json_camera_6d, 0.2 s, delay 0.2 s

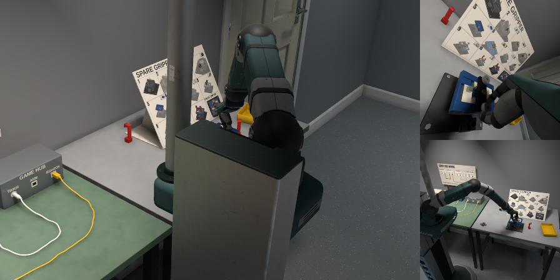R 62 -41 1946, 16 81 56, -37 -48 80, 10, tips 15 29 124, 15 64 126, 7 44 65. Base. Camera 1017, 6 -87 -49
{"arm": {"position": [0.062, -0.041, 1.946], "rotation": [-0.916, 0.332, -0.226, -0.369, -0.476, 0.798], "gripper": 0.010, "thumb": [0.015, 0.029, 0.124], "index": [0.015, 0.064, 0.126], "middle": [0.007, 0.044, 0.065]}, "base": [0.000, 0.000, 0.000]}

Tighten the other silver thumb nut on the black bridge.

{"arm": {"position": [0.064, -0.041, 1.946], "rotation": [-0.991, 0.064, -0.115, -0.132, -0.493, 0.860], "gripper": 0.000, "thumb": [0.016, 0.038, 0.122], "index": [0.017, 0.053, 0.123], "middle": [0.007, 0.045, 0.063]}, "base": [0.000, 0.000, 0.000]}
